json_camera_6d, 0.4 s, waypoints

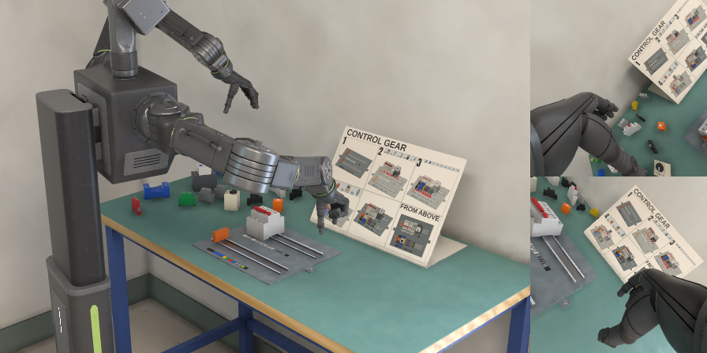R 157 120 2006, 0 94 35, 54 -30 78, 37, tips 13 5 104, 13 73 105, 5 36 62, -8 34 55, -17 33 50. L -69 -198 2335, 0 94 35, -86 18 -48, 81, tips 13 10 103, 17 -89 104, 3 -86 105, -11 -89 102, -24 -88 86. Base. Camera 973, -1 -94 -35
{"right": {"position": [0.157, 0.120, 2.006], "rotation": [-0.838, -0.188, 0.511, 0.545, -0.298, 0.784], "gripper": 0.037, "thumb": [0.013, 0.005, 0.104], "index": [0.013, 0.073, 0.105], "middle": [0.005, 0.036, 0.062], "ring": [-0.008, 0.034, 0.055], "little": [-0.017, 0.033, 0.050]}, "left": {"position": [-0.069, -0.198, 2.335], "rotation": [0.513, 0.302, -0.804, -0.858, 0.183, -0.479], "gripper": 0.081, "thumb": [0.013, 0.010, 0.103], "index": [0.017, -0.089, 0.104], "middle": [0.003, -0.086, 0.105], "ring": [-0.011, -0.089, 0.102], "little": [-0.024, -0.088, 0.086]}, "base": [0.000, 0.000, 0.000]}

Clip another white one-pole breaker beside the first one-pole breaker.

{"right": {"position": [0.156, 0.120, 2.005], "rotation": [-0.838, -0.189, 0.511, 0.545, -0.298, 0.784], "gripper": 0.037, "thumb": [0.013, 0.006, 0.104], "index": [0.013, 0.072, 0.105], "middle": [0.005, 0.036, 0.062], "ring": [-0.008, 0.034, 0.055], "little": [-0.018, 0.033, 0.049]}, "left": {"position": [-0.069, -0.198, 2.334], "rotation": [0.513, 0.302, -0.803, -0.858, 0.183, -0.479], "gripper": 0.060, "thumb": [0.013, 0.010, 0.103], "index": [0.013, -0.089, 0.104], "middle": [0.005, -0.037, 0.063], "ring": [-0.009, -0.034, 0.056], "little": [-0.017, -0.031, 0.055]}, "base": [0.000, 0.000, 0.000]}
